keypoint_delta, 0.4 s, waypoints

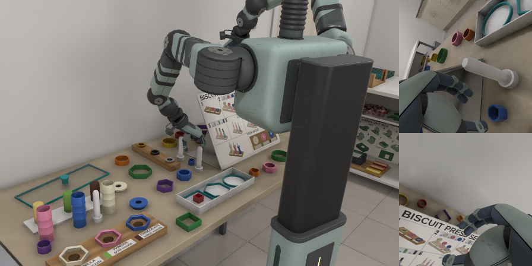R 122 299 1410, -1 100 -1, -31 1 95, 41, tips 13 12 105, 20 66 106, 5 66 105, -9 34 55. L 8 614 1349, -1 98 19, -100 1 -10, 38, tips 13 -14 105, 20 -64 105, 6 -64 105, -8 -34 56. Base. Camera 681, 2 38 93, 100 -5 0

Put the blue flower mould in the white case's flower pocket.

R510508504497500511503500489t500502500i500498500m500498500r500499500 L502512503504500503496500501t500499500i500500500m500500500r500500499 B500500500
